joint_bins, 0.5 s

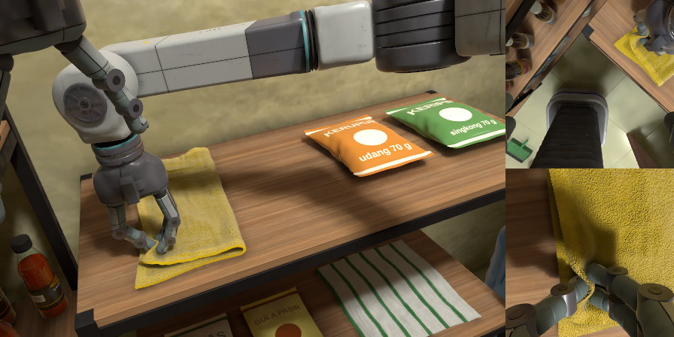R joints 80 29 -79 60 -105 89 -18, 646 -196 873, -5 -5 -100, -67 -74 7, 0, tips 0 -9 146, 12 5 147, -12 6 147. L joints 86 1 -63 84 76 -116 167, 557 -73 1103, 0 0 -100, 0 -100 0, 126, tips 0 75 145, 12 -74 147, -12 -74 147. Torso joints 264. Camera 270 80 1244, 48 -71 -51, -85 -52 -9

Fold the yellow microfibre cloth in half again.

128 132 131 137 133 131 131 1 128 128 128 128 128 128 128 128 128 128 128 128 128 128 128 128 255 128 128 128 128 128 128 128 128 128 128
